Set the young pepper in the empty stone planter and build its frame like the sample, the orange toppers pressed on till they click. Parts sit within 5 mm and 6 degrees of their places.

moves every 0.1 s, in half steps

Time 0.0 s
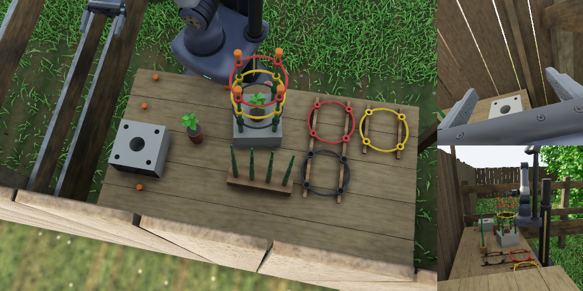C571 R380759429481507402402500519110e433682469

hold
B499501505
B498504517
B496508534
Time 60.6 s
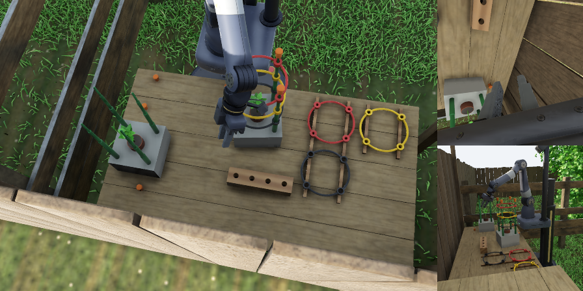C571 R484774335473586457541470414026e485680434

R587534474523454534500
R588536482523454534500
R589538491525452533500
R590540497525452533500
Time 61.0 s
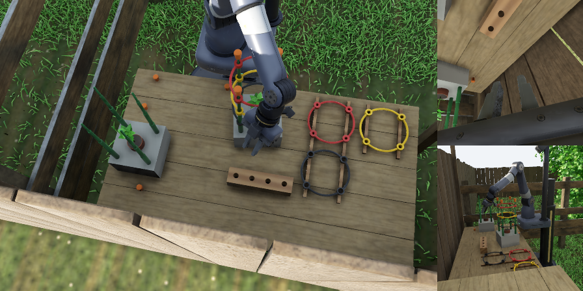C571 R504783332465585462573500432026e495685421

R588544504522452532500
R588550513518450532500
R585554521516446528500
R582560529515444526500
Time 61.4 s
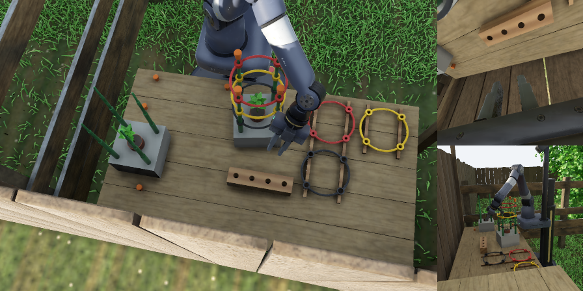C571 R523794335460582458590526466026e507691414

R575562534512444523500
R570566538511442521500
R568566538511442521500
R567568541510442519500
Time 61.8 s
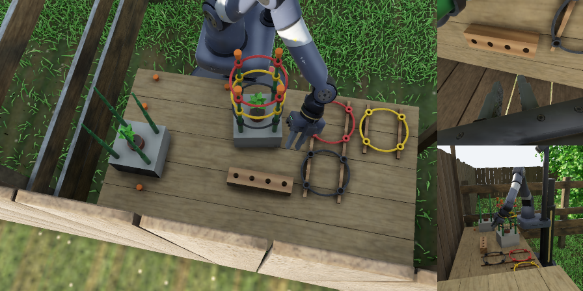C571 R539809343466579449590544508026e519697413

R566568544510440519500
R562568545509440520500
R560568544509440520500
R559566542508440518500
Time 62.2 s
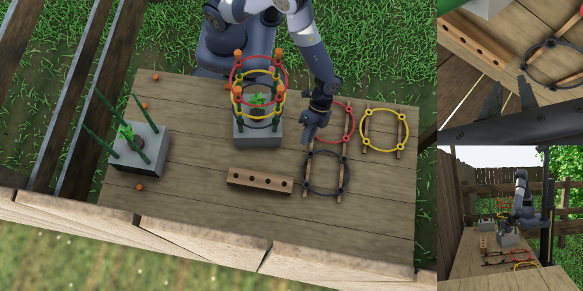C571 R552824353479578442569554548026e530703414

R556566541508440518500
R553566538507440521500
R550564535505442522500
R545560529505442522500
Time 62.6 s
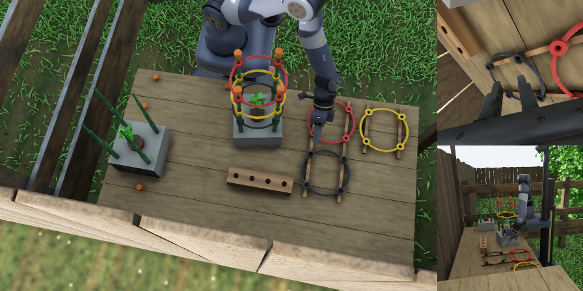C571 R564838361493579439531560573026e540712414

R542558522502442521500
R530552509501448519500
R520544500500458515500
R509524496499476509500
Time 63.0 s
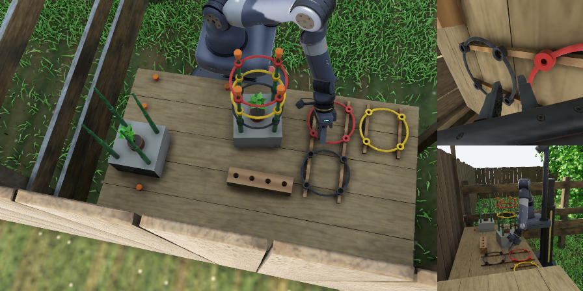C571 R570849363504579439496561579026e546720412

R504508498
hold
R498498501
R497500499500500500493
R497514488
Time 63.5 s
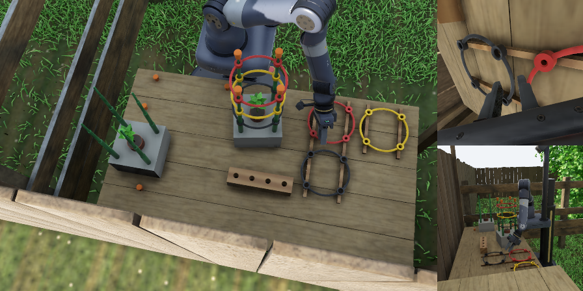C571 R570849363504579439495562579026e546721412

R498528479502500499500
R498534475
R500532474
R500526478
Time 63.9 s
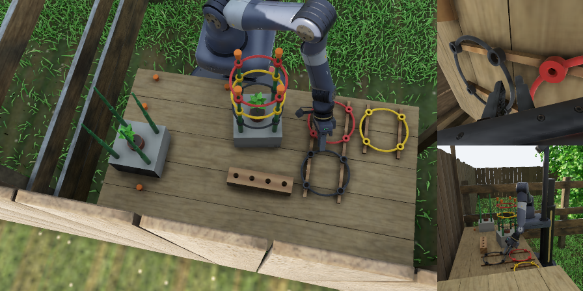C571 R570856357504579439495561579019e547728407

R497520484
R499510492
hold
hold
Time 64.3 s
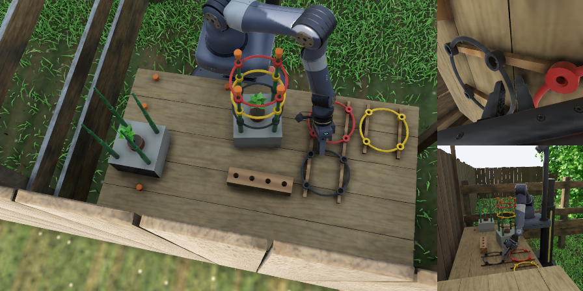C571 R570859355504579439495561579019e547731405

R501498502500500500481
hold
R498498501
hold
